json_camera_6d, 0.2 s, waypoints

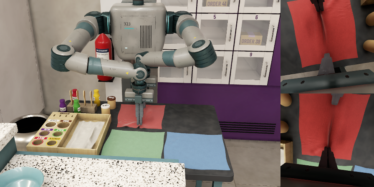R -3 138 1436, 1 91 41, 99 4 -11, 2. L 18 64 1598, 0 91 41, -99 -5 10, 0. Base. Camera 731, -1 -91 -41
{"right": {"position": [-0.003, 0.138, 1.436], "rotation": [0.116, -0.411, 0.904, 0.993, 0.043, -0.108], "gripper": 0.002}, "left": {"position": [0.018, 0.064, 1.598], "rotation": [-0.114, 0.404, -0.908, -0.993, -0.046, 0.105], "gripper": 0.000}, "base": [0.000, 0.000, 0.000]}

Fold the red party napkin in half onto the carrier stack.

{"right": {"position": [-0.001, 0.140, 1.437], "rotation": [0.115, -0.411, 0.904, 0.993, 0.036, -0.111], "gripper": 0.000}, "left": {"position": [0.020, 0.064, 1.598], "rotation": [-0.115, 0.404, -0.908, -0.993, -0.039, 0.108], "gripper": 0.000}, "base": [0.000, 0.000, 0.000]}
